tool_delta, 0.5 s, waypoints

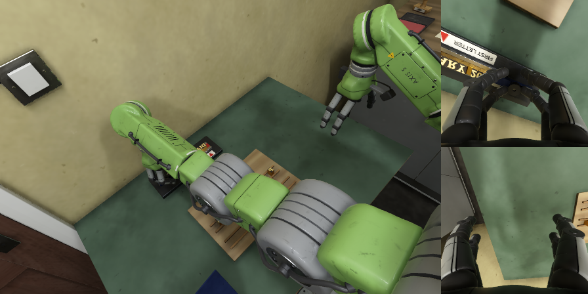R 275 573 512, 0 100 0, -82 0 -58, 126, tips 18 -74 147, 18 74 147, -18 74 147, -18 -74 147. L -261 658 415, 7 100 -3, -43 1 -90, 19, tips 19 17 147, 18 -17 147, -18 -19 147, -18 19 146. Base. Camera 703, -12 79 60, 99 16 0

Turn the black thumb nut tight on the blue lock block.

R500500500500500500500 L492514500491500615481t500492497i500513495m500514495r500488495 B500500500
